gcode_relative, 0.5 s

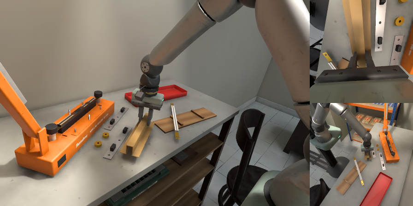R 555 23 58, 0 0 -100, 85 52 0, 23. Base. Camera 107 484 465, 59 -67 -45, -70 -71 13

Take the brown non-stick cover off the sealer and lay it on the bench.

G91 G1 X-2.1 Y-1.7 Z-25.2 A0.0 B0.0 C0.0 S34.6
